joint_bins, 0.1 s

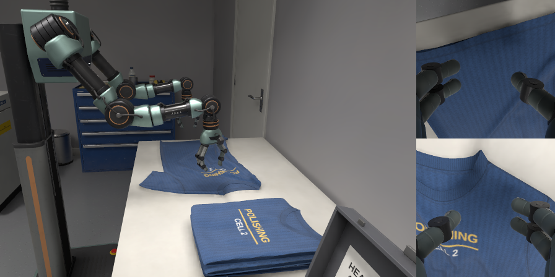R joints 31 6 68 5 -96 159, 588 -288 108, 6 0 -100, -94 -33 -5, 54, tips 0 -36 146, 12 35 147, -12 35 147. L joints 31 6 69 5 -97 159, 585 285 109, 5 0 -100, 95 -32 5, 55, tips 0 37 145, 12 -35 146, -12 -35 146. Torso joints 825. Base. Camera 331 -1331 559, 21 93 -31, 98 -22 2

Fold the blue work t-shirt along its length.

126 128 131 128 127 128 110 128 128 128 128 128 128 128 128 128 126 128 131 128 127 128 110 128 128 128 128 128 128 128 128 128 128 129 128 128
